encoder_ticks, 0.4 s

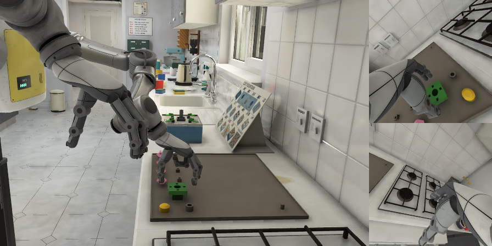R joints 67 108 -70 101 -88 49 -155, 547 -527 302, 0 0 -100, 98 -18 0, 104, tips 9 -10 133, 25 112 135, 6 113 135, -11 113 131. L joints 82 11 -96 86 45 -79 114, 639 -146 68, 0 0 -100, -99 -16 0, 80, tips 11 -3 134, 25 -99 135, 7 -99 135, -11 -43 71. Torso joints 850. Base. Camera 712 -1042 479, -6 97 -25, 100 7 3
2806,3282,1248,3202,1042,2600,289,104,9,-10,133,25,112,135,6,113,135,-11,113,131,2983,2170,952,3032,2555,1145,3350,80,11,-3,134,25,-99,135,7,-99,135,-11,-43,71,850,0,0,2048

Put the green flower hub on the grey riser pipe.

2805,3282,1247,3202,1042,2599,288,104,9,-10,133,25,112,135,7,113,135,-11,113,131,2826,2136,1136,3001,2394,1029,3198,80,10,-3,134,25,-98,135,7,-99,135,-11,-43,71,851,0,0,2048
